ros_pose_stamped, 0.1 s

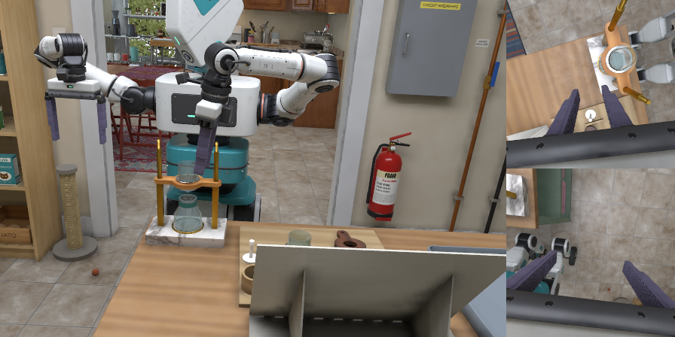R 279 -341 232, 0 0 -100, 0 -100 0, 128. L 470 52 246, -2 -16 -99, -100 8 1, 43. Base. Camera 1418 216 608, -93 -4 -36, -6 100 5
right_pose: {position: {x: 0.2794, y: -0.3407, z: 0.2323}, orientation: {x: 1.000, y: -0.001, z: 0.000, w: 0.000}}
right_gripper: {position: 0.1280}
left_pose: {position: {x: 0.4699, y: 0.0523, z: 0.2463}, orientation: {x: 0.675, y: -0.733, z: 0.050, w: 0.063}}
left_gripper: {position: 0.0430}
base: {forward: 0.0000, left: 0.0000, turn_left: 0.000}

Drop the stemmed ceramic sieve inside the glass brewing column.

right_pose: {position: {x: 0.2795, y: -0.3405, z: 0.2321}, orientation: {x: 1.000, y: -0.001, z: 0.000, w: 0.000}}
left_pose: {position: {x: 0.4848, y: 0.0929, z: 0.2181}, orientation: {x: 0.693, y: -0.720, z: 0.030, w: 0.032}}
left_gripper: {position: 0.0363}
base: {forward: -0.0001, left: 0.0000, turn_left: 0.000}
